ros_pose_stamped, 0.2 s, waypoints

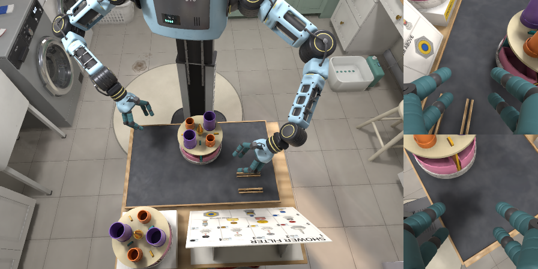R 403 -133 177, 19 50 -85, 95 -32 3, 60, tips 19 -38 131, 19 38 131, -19 38 131, -19 -38 131. L 524 279 167, 26 -66 -71, -93 -36 0, 47, tips 19 32 131, 19 -32 131, -19 -31 131, -19 31 131. Base. Camera 886 197 1034, -47 -8 -88, -15 99 -1
right_pose: {position: {x: 0.4025, y: -0.1334, z: 0.1767}, orientation: {x: -0.779, y: -0.562, z: -0.234, w: 0.151}}
right_gripper: {position: 0.0604}
right_thumb: {thumb_x: 0.0185, thumb_y: -0.0383, thumb_z: 0.1310}
right_index: {index_x: 0.0186, index_y: 0.0382, index_z: 0.1313}
right_middle: {middle_x: -0.0186, middle_y: 0.0378, middle_z: 0.1310}
right_ring: {ring_x: -0.0186, ring_y: -0.0378, ring_z: 0.1308}
left_pose: {position: {x: 0.5243, y: 0.2789, z: 0.1666}, orientation: {x: 0.762, y: -0.522, z: 0.316, w: 0.216}}
left_gripper: {position: 0.0475}
left_thumb: {thumb_x: 0.0190, thumb_y: 0.0321, thumb_z: 0.1309}
left_index: {index_x: 0.0186, index_y: -0.0316, index_z: 0.1311}
left_middle: {middle_x: -0.0186, middle_y: -0.0312, middle_z: 0.1312}
left_ring: {ring_x: -0.0186, ring_y: 0.0311, ring_z: 0.1310}
base: {forward: 0.0000, left: 0.0000, turn_left: 0.000}

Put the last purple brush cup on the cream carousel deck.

right_pose: {position: {x: 0.4031, y: -0.1387, z: 0.1663}, orientation: {x: -0.789, y: -0.549, z: -0.229, w: 0.153}}
right_gripper: {position: 0.0606}
right_thumb: {thumb_x: 0.0185, thumb_y: -0.0385, thumb_z: 0.1310}
right_index: {index_x: 0.0186, index_y: 0.0381, index_z: 0.1305}
right_middle: {middle_x: -0.0186, middle_y: 0.0375, middle_z: 0.1312}
right_ring: {ring_x: -0.0186, ring_y: -0.0371, ring_z: 0.1310}
left_pose: {position: {x: 0.5244, y: 0.2794, z: 0.1664}, orientation: {x: 0.762, y: -0.523, z: 0.314, w: 0.216}}
left_gripper: {position: 0.0478}
left_thumb: {thumb_x: 0.0190, thumb_y: 0.0319, thumb_z: 0.1309}
left_index: {index_x: 0.0186, index_y: -0.0317, index_z: 0.1315}
left_middle: {middle_x: -0.0186, middle_y: -0.0310, middle_z: 0.1312}
left_ring: {ring_x: -0.0186, ring_y: 0.0309, ring_z: 0.1311}
base: {forward: -0.0005, left: 0.0003, turn_left: 0.001}
